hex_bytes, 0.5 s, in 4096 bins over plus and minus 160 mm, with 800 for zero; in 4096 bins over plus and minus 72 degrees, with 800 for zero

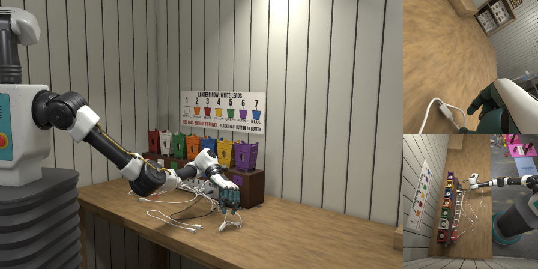R 102 468 1270, -4 94 -33, 78 -17 -60, 11, tips 15 28 124, 15 66 125, 6 43 74, -10 40 66, -21 39 60. Base. Camera 530, 0 14 99, 100 0 0

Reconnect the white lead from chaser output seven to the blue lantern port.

7DE81E809803803800E248008008008008008008008008008008008008008008008EE85A7C3
